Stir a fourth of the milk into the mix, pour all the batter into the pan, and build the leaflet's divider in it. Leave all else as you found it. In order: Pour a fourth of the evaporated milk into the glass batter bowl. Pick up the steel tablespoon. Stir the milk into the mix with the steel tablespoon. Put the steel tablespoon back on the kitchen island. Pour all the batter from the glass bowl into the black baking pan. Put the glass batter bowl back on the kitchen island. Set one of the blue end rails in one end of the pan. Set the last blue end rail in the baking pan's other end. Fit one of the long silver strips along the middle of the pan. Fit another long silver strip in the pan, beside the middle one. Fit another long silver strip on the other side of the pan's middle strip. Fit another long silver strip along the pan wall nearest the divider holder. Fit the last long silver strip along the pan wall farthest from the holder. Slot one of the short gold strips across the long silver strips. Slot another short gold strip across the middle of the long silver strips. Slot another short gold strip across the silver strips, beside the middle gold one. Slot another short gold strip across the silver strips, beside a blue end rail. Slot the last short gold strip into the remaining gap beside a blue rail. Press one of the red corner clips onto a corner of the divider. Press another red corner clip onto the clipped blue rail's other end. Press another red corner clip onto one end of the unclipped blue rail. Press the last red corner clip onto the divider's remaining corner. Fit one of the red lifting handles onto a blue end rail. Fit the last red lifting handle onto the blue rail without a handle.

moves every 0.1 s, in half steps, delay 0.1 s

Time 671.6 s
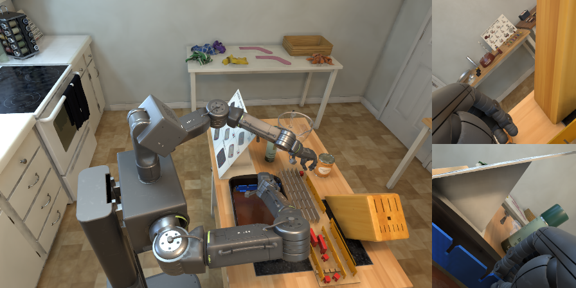C540 R555723452512594531501468595000t513535603i520544605m505544605r492535548l482534544e550655350 L605701458521598502403521491006t512470604i520452605m505451605r492466556l482467550e504651484

R500530544498486514500
R497534521499492506500
hold
R499510497
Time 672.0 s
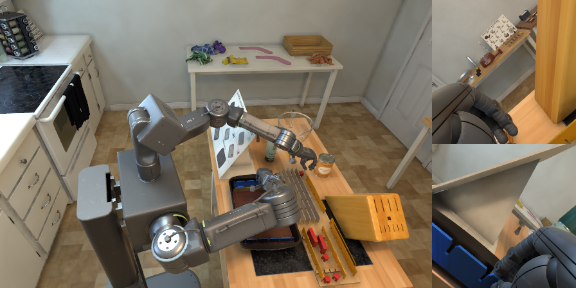C540 R555727461498595531495469595000t513535603i520544605m505544605r492535548l482534544e546649367 L605701458521598502403521491006t512470604i520452605m505451605r492466556l482467550e504650484

hold
hold
hold
R498512499502502501500
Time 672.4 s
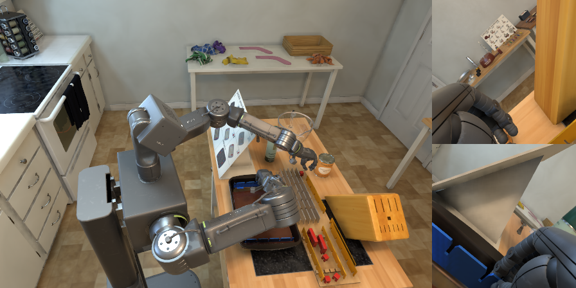C540 R555729461498595531494469595000t513535603i520544605m505544605r492535548l482534544e546651367 L605701458521598502403521491006t512470604i520452605m505451605r492466556l482467550e504650484

R498526499504502502500
R498530499
R498524499
R496512498502500501500
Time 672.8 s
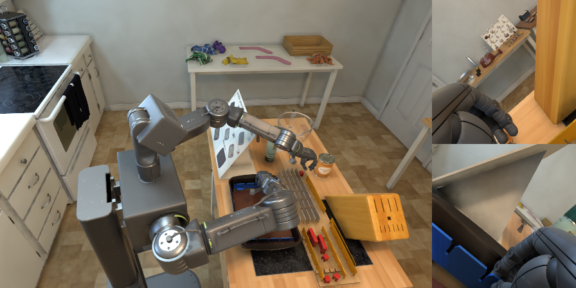C540 R555732462497595532495468595000t513535603i520544605m505544605r492535548l482534544e546655367 L605701458521598502403521491006t512470604i520452605m505451605r492466556l482467550e504650484

hold
hold
hold
hold
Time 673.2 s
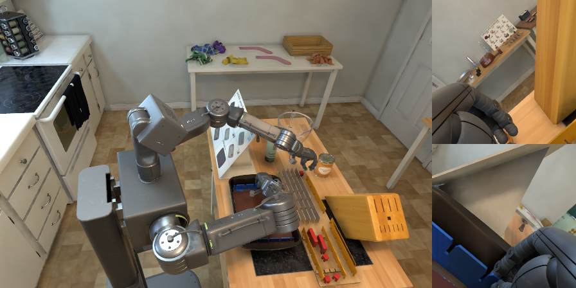C540 R555734462497594533495467594000t513535603i520544605m505544605r492535548l482534544e547657366 L605701458521598502403521491006t512470604i520452605m505451605r492466556l482467550e504650484

R499500497t502520491i497488495m499490495
Rt499500500i500499500m500499500
Rt500499500i500501500m500501500
Rt500499500i500502500m501501500
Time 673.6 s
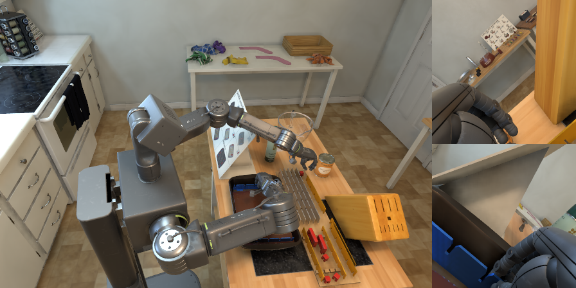C540 R555734462497594533495467594000t512534604i521544606m503545605r492535548l482534544e547657366 L605701458521598502403521491006t512470604i520452605m505451605r492466556l482467550e504650484

Rt500499499i500502499m501502499
Rt500498499i500502499m501502499
Rt500494500i500506500m501506500r500500502l500500501
Rt500494500i499505500m501507500r500499503
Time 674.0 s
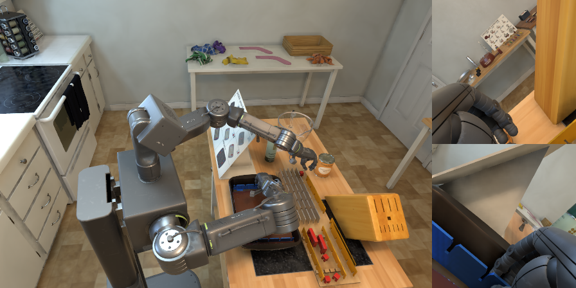C540 R555734462497594533495467594002t512532603i521547605m505547605r492535548l482534544e547657366 L605701458521598502403521491006t512470604i520452605m505451605r492466556l482467550e504650484

Rt500496501m501508501l500499504
Rm501508501r500499505
Rm501508502
hold
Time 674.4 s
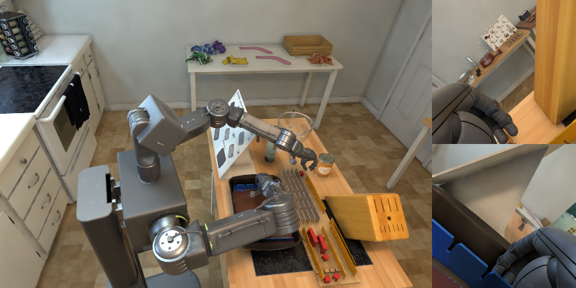C540 R555734461497594533495467594011t512527604i520552605m505549603r492534551l482533547e547657366 L605701457521598502403521491006t512470604i520452605m505451605r492466556l482467550e504650484

Rm500507502r500500502l500500501
Rm500507502l500500501
Rm500507503l500500501
Rl500500501
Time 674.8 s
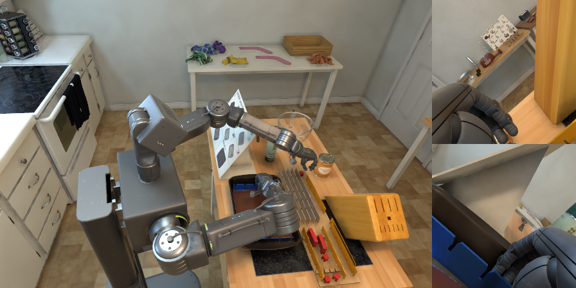C540 R555734461497594533495467594012t512527604i520552605m505551604r492533555l482533548e547657366 L605701457521598502403521491006t512470604i520452605m505451605r492466556l482467550e504650484

R497496503m500508503l500500501
R496488505
R496474505m500507502
R496456505
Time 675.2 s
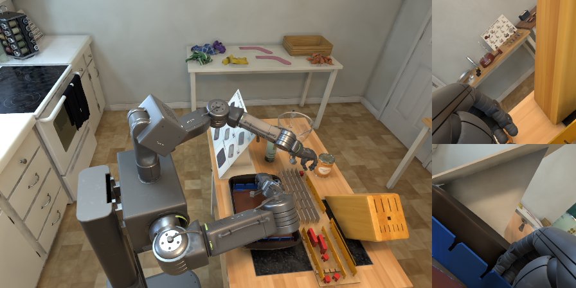C540 R555734461497594533495467594013t512527604i520552605m505553605r492533555l482533549e547657366 L605701457521598502403521491006t512470604i520452605m505451605r492466556l482467550e504650484

R497444503
R497456501m500501500
R498474499m500495499
Rm500494498
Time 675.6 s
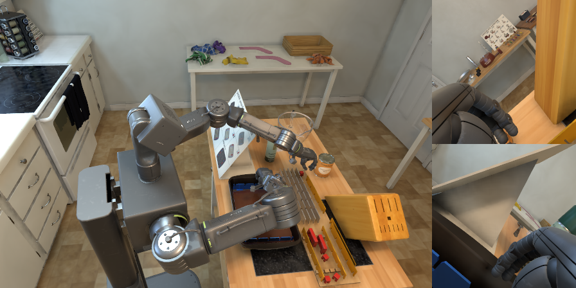C540 R555726462497594533495467594016t512527604i520552605m505558607r492533555l482533550e546650367 L605701458521598502403521491006t512470604i520452605m505451605r492466556l482467550e504650484

Rm500495499
hold
hold
R502458486499504502500
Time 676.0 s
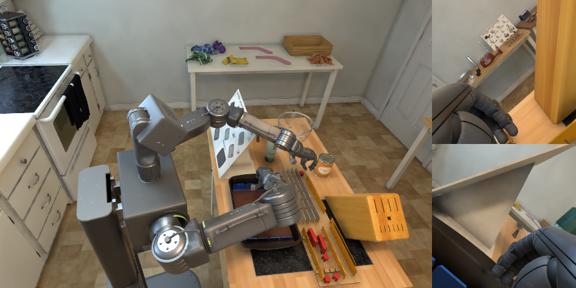C540 R555725462497594533495467594013t512527604i520552605m505552605r492533555l482533550e546649367 L605701458521598502403521491006t512470604i520452605m505451605r492466556l482467550e504650484

R509422471499510502500
R523418440497522501500
R531444411495534502500
R540470391495542502500
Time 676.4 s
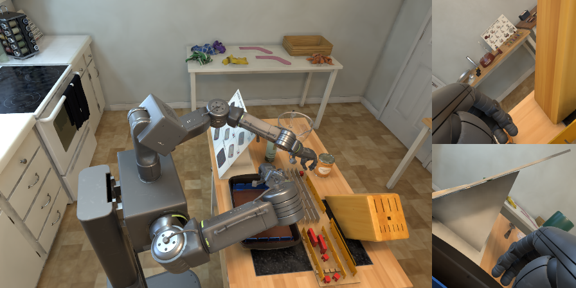C540 R557716458498595532501468595013t512527604i520552605m505552605r492533555l482533550e545641361 L605701458521598502403521491006t512470604i520452605m505451605r492466556l482467550e504650484

R544482384494544504500 L501506494501500503500
R545488384494544504500 L511538485500500515500
R545488384494544504500 L523574473497500527500
R545490386494546504500 L527600468497500531500
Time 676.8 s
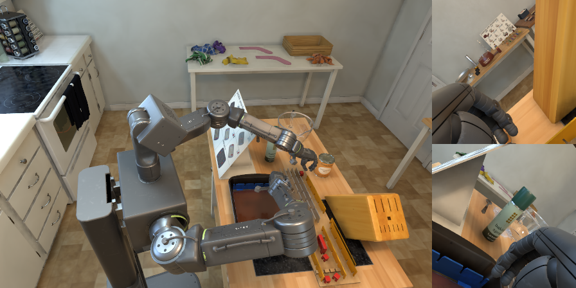C540 R565711439505596529525471592013t512527604i520552605m505552605r492533555l482533550e548641340 L605703457518598502402518491006t512470604i520452605m505451605r492466556l482467550e505651482

R545490384494546504500 L525606469497500527500
R544490384492546503500e479500414 L514598478498500519500
R544488384492546503500e474492420 L503584488
R545488386492546503500e472490426 L495554496501500503500
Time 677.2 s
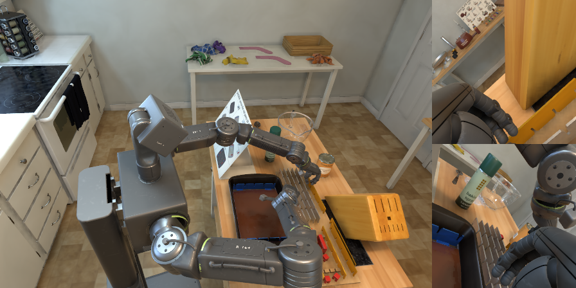C540 R573710419510597524550474583013t512527604i520552605m505552605r492533555l482533550e546643321 L610721452501600500400501491006t512470604i520452605m505451605r492466556l482467550e513664468

R544488388494546504500e471504428 L494526499
R544488388494546504500e469514427
R546488387492546503500
R547488385492546503500e469520438
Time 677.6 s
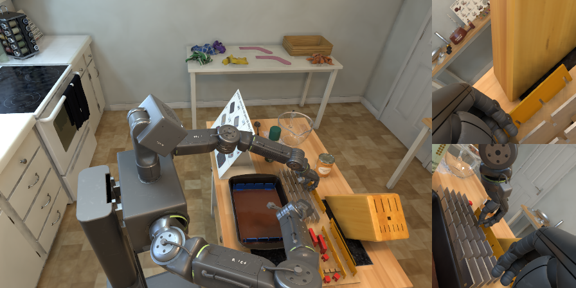C540 R581708400514597518571478567013t512527604i520552605m505552605r492533555l482533550e541643307 L610728452499600500400499491006t512470604i520452605m505451605r492466556l482467550e514668464

R546490387492546503500e469522442
R545490386492546503500
R542490392492544503500
R530492424495532502500
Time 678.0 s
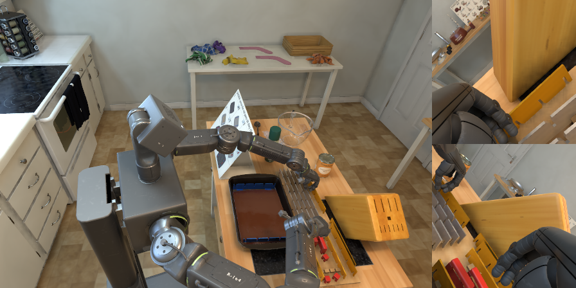C540 R590706380515598510587482546013t512527604i520552605m505552605r492533555l482533550e535647296 L610728451500600500400500491006t512470604i520452605m505451605r492466556l482467550e514668464

hold
hold
hold
hold
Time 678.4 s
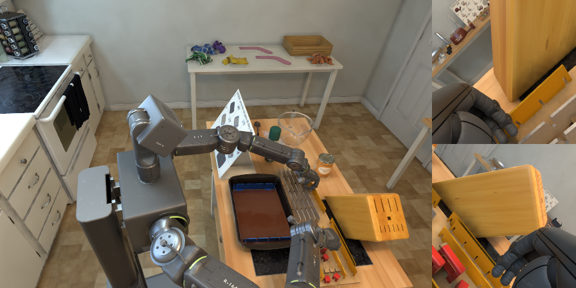C540 R594705370515599506592483534013t512527604i520552605m505552605r492533555l482533550e532648293 L610728451500600500400500491006t512470604i520452605m505451605r492466556l482467550e514668464

hold
hold
hold
R497498501 L494496504
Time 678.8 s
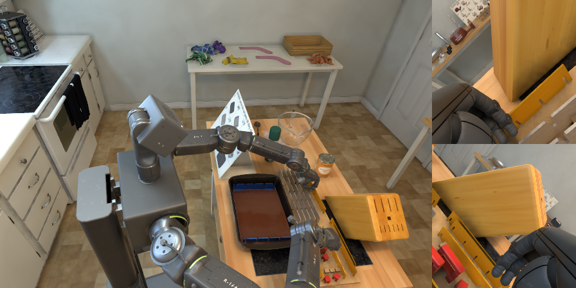C540 R594705370516599506592483534013t512527604i520552605m505552605r492533555l482533550e532648293 L610728452500600500400500491006t512470604i520452605m505451605r492466556l482467550e514668464

hold
hold
hold
hold
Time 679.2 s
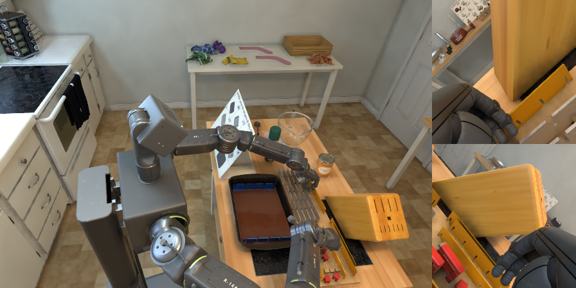C540 R594705370516599506592483534013t512527604i520552605m505552605r492533555l482533550e532648293 L610727452500600500400500491006t512470604i520452605m505451605r492466556l482467550e514668465

L496510500
L495520502
L495526502
L496520500
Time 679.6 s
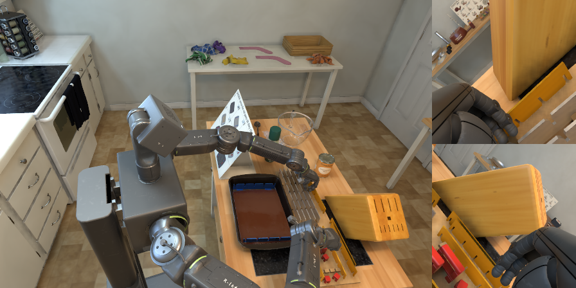C540 R594705370516599506592483534013t512527604i520552605m505552605r492533555l482533550e532648293 L610729452500600500400500491006t512470604i520452605m505451605r492466556l482467550e514669464

L494514499
hold
hold
hold
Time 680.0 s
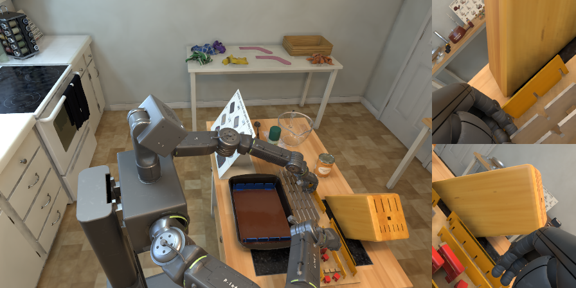C540 R594705370516599506592483534013t512527604i520552605m505552605r492533555l482533550e532648293 L610732452500600500400500491006t512470604i520452605m505451605r492466556l482467550e514671463

Lt500498500i500502500m500502500
Lt500495500i500504500m500504500
hold
Lt500495500i500505500m500504500
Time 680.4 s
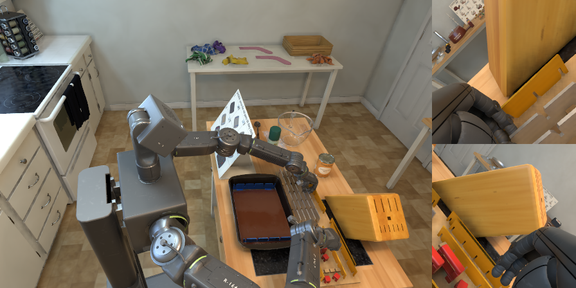C540 R594705370516599506592483534013t512527604i520552605m505552605r492533555l482533550e532648293 L609732452500600500400500491003t512469604i520453605m505453605r492466556l482467550e514671463

Lt501499500i500501500m500501500
Lt502483493i498508496m500507496r500500498l500500499
Lt505469482i496515492m499514491l500500498
Lt507461472i495520488m498518487r500500497l501500498
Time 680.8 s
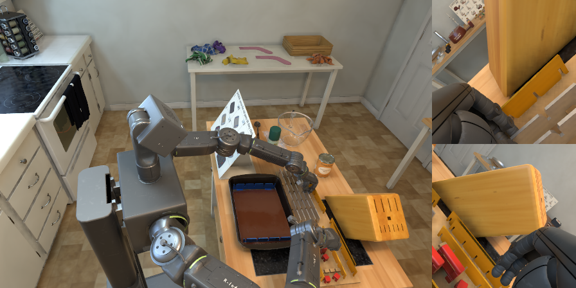C540 R594705370516599506592483534013t512527604i520552605m505552605r492533555l482533550e532648293 L609732452500600500400500491000t512467605i520455606m505455605r492466556l482467550e514671463

Lt507463474m498518488l501500498
L495496502i498521489m499519488r500500498l501500498
Lt507464475r500500498
Lr500500498l500500498
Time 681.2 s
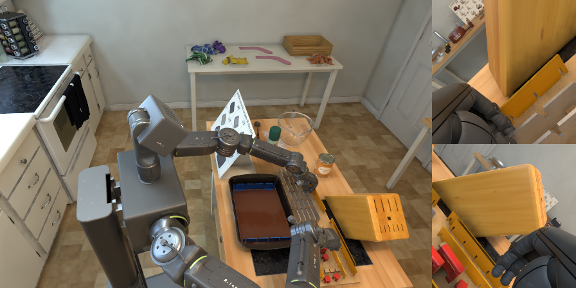C540 R594705370516599506592483534013t512527604i520552605m505552605r492533555l482533550e532648293 L610732452500600500400500491000t512464604i519455605m505455604r492466553l483467547e514671463

hold
Lr500500498l500500498
hold
L494484499
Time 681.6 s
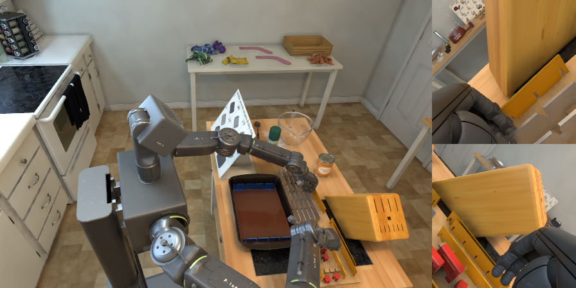C540 R594705370516599506592483534013t512527604i520552605m505552605r492533555l482533550e532648293 L610732452500600500400500491000t512464604i519455605m505455605r492466551l482467545e514671463

L494462499r500499498l500499498
L492432499
L484406497e492440532
L462408487e481428551
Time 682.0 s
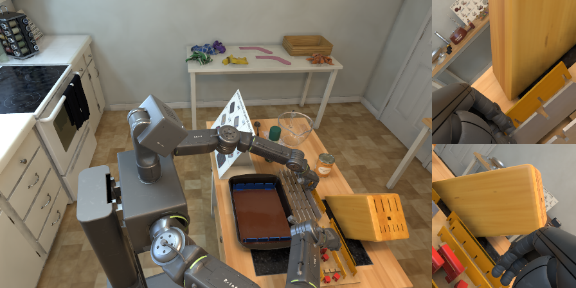C540 R594705370515599506592483534013t512527604i520552605m505552605r492533555l482533550e532648293 L609727452500600500400500491000t512464604i519455605m505455605r492465548l482466543e513668465

L427438472r499499499l500499500e468430571
L395470459498502499500e459438580
L380490455499502497500e455450576
L375498450e456460564
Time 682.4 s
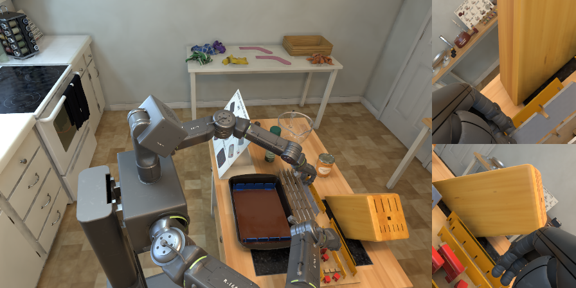C540 R594705370515599506592483534013t512527604i520552605m505552605r492533555l482533550e532648293 L600715448501600500400501491000t512464604i519455605m505455605r491464547l482465543e509656477

L374500448e463470549
L374500448499502502500e467476540
L376500449500502500500e473484532
L376500449e478488525
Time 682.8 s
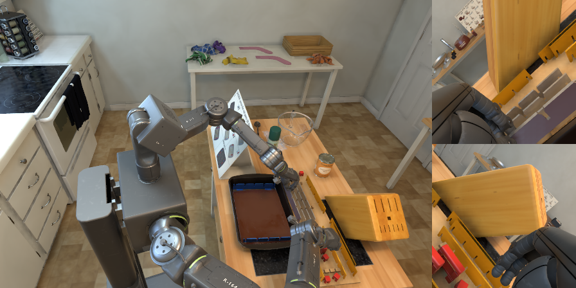C540 R594705370515599506592483534013t512527604i520552605m505552605r492533555l482533550e532648293 L579715439503600500400503492000t512464604i519455605m505455605r491464547l482465543e501649487

L376500449498502499500e483492519
L391514455e491500511
L414538466e501518503
L446546478
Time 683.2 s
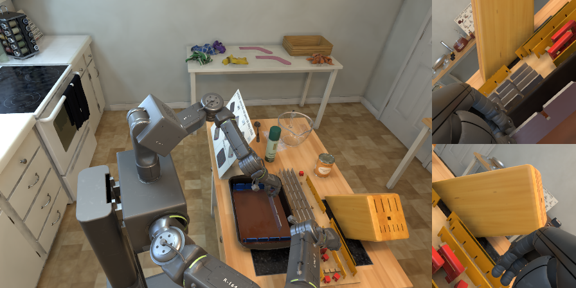C540 R594705370516599506592483534013t512527604i520552605m505552605r492533555l482533550e532648293 L559715430504600500400504492000t512464604i519455605m505455605r491464547l482465543e498647491

L473534488t506465476
hold
hold
hold
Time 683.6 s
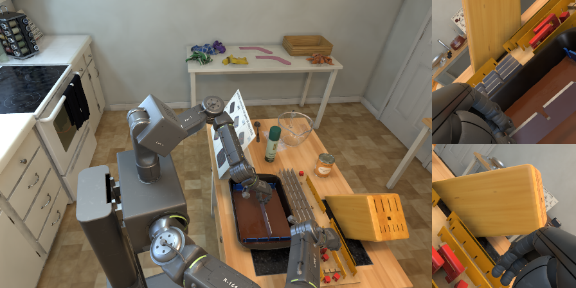C540 R594705370515599506592483534013t512527604i520552605m505552605r492533555l482533550e532648293 L553722427504600500400504493000t512464604i519455605m505455605r491464547l482465543e499651491

hold
hold
hold
L499500502
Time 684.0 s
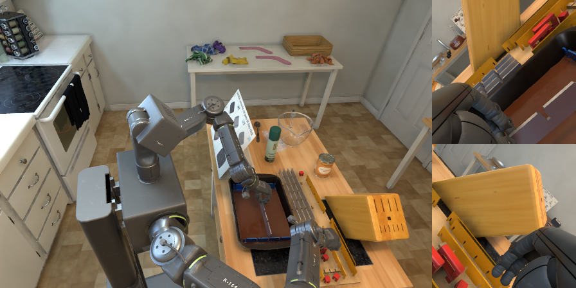C540 R594705370516599506592483534013t512527604i520552605m505552605r492533555l482533550e532648293 L553722427503600500400503493000t512464604i519455605m505455605r491464547l482465543e499651491

hold
L499500502
hold
hold
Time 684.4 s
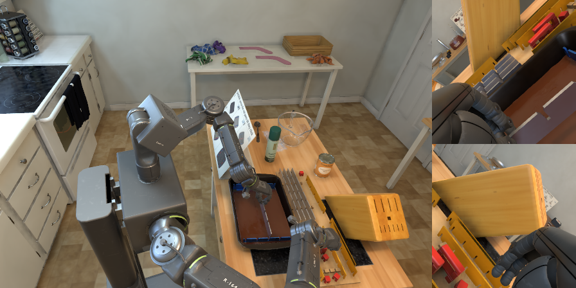C540 R594705370516599506592483534013t512527604i520552605m505552605r492533555l482533550e532648293 L553722427503600500400503493000t512464604i519455605m505455605r491464547l482465543e499651491

hold
L497514503501502492500
L497528503502502486500
L497538503502502486500
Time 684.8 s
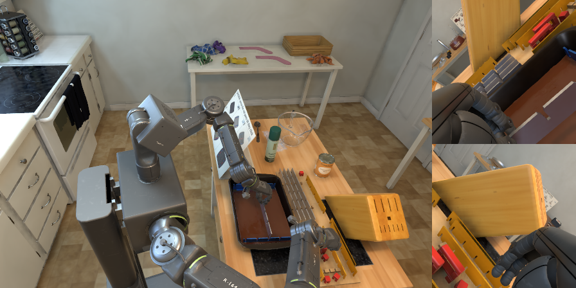C540 R594705370516599506592483534013t512527604i520552605m505552605r492533555l482533550e532648293 L553722427504600500400504493000t512464604i519455605m505455605r491464547l482465543e499652491

L497538503
L497534501
L497528501
L496524500e503514497
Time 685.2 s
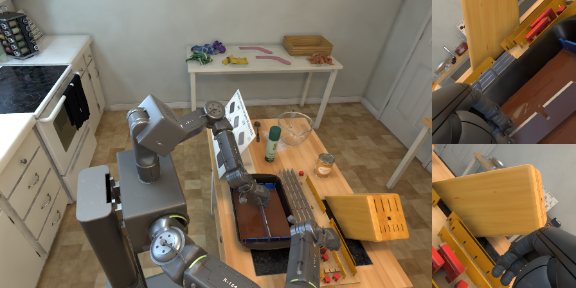C540 R594705370516599506592483534013t512527604i520552605m505552605r492533555l482533550e532648293 L553729428511599501401511494000t512464604i519455605m505455605r491464547l482465543e499657491

L497522501e503512497
L497514501e504504495
Le503504499
hold
